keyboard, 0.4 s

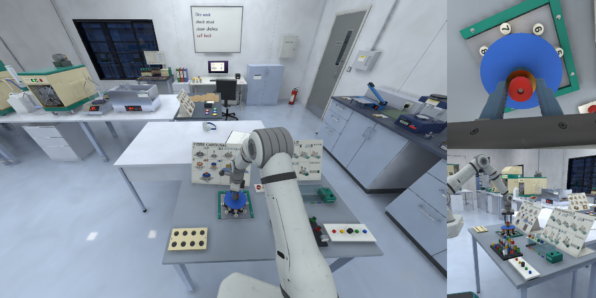R 72 739 543, 0 100 -1, 25 1 97, 39. Base. Camera 857, 0 60 80, 100 0 0

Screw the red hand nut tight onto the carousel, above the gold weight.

> q46
